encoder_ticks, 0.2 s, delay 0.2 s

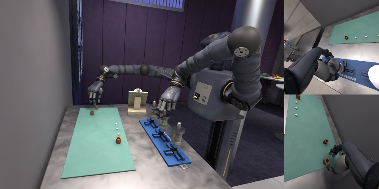R joints 94 46 -97 59 117 -58 -39, 683 -318 915, 0 0 -100, 71 70 0, 31, tips 15 24 124, 24 70 125, 6 69 126, -10 40 66, -22 39 60. L joints 137 23 -118 130 93 -84 133, 412 107 988, 0 -1 -100, -81 -58 1, 57, tips 15 -10 124, 24 -82 125, 6 -83 125, -10 -40 66, -21 -39 59. Torso joints 600. Base. Camera 777 749 1281, -35 -90 -27, -94 34 8
3123,2571,948,2716,3374,1386,1608,31,15,24,124,24,70,125,6,69,126,-10,40,66,-22,39,60,3612,2309,707,3525,3102,1095,3558,57,15,-10,124,24,-82,125,6,-83,125,-10,-40,66,-21,-39,59,600,0,0,2048

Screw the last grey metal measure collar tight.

3123,2572,948,2717,3373,1386,1608,31,15,24,124,24,69,125,6,69,126,-10,40,67,-22,40,60,3592,2210,693,3392,3299,988,3813,47,15,-15,124,24,-77,125,6,-78,125,-10,-40,65,-21,-39,59,600,0,0,2048
